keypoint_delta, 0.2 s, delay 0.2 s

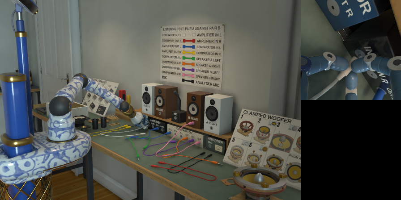R -32 614 2106, 56 67 49, 82 -37 -43, 8, tips 0 -13 132, 8 5 131, -12 8 132. Base. Camera 642, 0 20 98, 100 0 0

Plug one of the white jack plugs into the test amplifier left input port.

R498503501515487499500493505t500507495i498499499m510493493 B500500500
